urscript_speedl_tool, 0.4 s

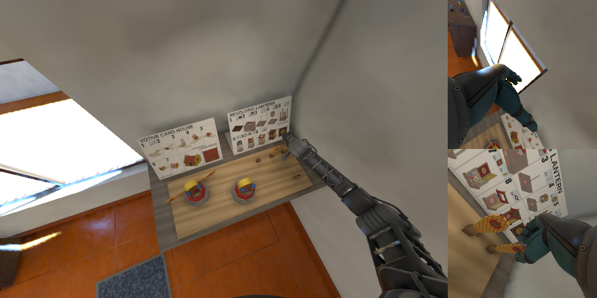R 390 778 432, 48 86 16, -33 0 94, 28, tips 15 26 125, 24 69 126, 6 69 125, -10 40 66. L -378 147 129, 22 54 81, 95 -31 -6, 96, tips 15 12 123, 21 -106 124, 4 -106 125, -13 -107 122. Base. Head -9 63. Camera 927, 0 89 45, 100 0 0

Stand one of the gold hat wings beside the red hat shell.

speedl(in_tool([0.001, 0.000, 0.055, 0.00, 0.01, 0.00]), a=5) # right
rq_move(231) # right
set_thumb([0.003, 0.027, -0.006]) # right
set_index([-0.002, -0.023, -0.004]) # right
set_middle([0.000, -0.021, -0.004]) # right
set_ring([0.000, 0.000, -0.009]) # right
speedl(in_tool([0.000, 0.000, 0.000, 0.00, 0.00, 0.00]), a=5) # left
rq_move(0) # left
set_thumb([0.000, 0.000, 0.000]) # left
set_index([0.000, 0.000, 0.000]) # left
set_middle([0.000, 0.000, 0.000]) # left
set_ring([0.000, 0.000, 0.000]) # left
set_base([0.000, 0.000, 0.000])
set_head([0.00, 0.00])
